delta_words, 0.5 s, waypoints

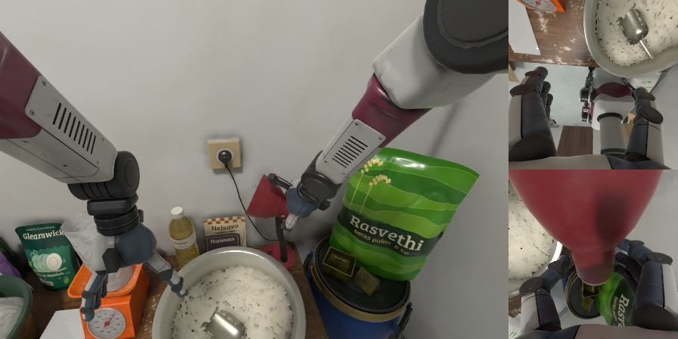R 100 443 471, -15 86 49, 39 -40 83, 69, tips 0 -45 145, 23 42 147, 0 42 147, -23 42 147. L -211 419 225, 4 97 -24, 99 0 14, 126, tips 0 76 145, 23 -74 147, 0 -74 147, -23 -74 147. Camera 728, 0 54 84, 100 0 0

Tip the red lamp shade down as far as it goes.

R right 0 tipaway 0 close 30t500511500i500493500m500493500r500493500 L right 0
